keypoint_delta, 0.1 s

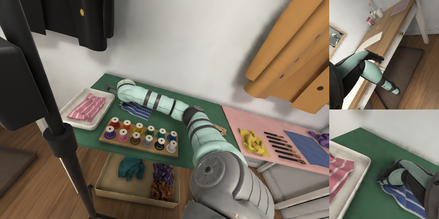R -115 480 548, -34 94 4, 28 6 96, 0, tips 9 38 105, 18 46 106, 3 50 105. L -540 331 32, 0 100 0, 89 0 -45, 81, tips 13 10 103, 18 -89 104, 3 -89 105. Base. Head -55 30. Camera 499, 17 63 76, 97 -26 0

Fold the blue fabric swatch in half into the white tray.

R499502500499500500499500500t506524490i498481491m501493498 L500500500 B500500500
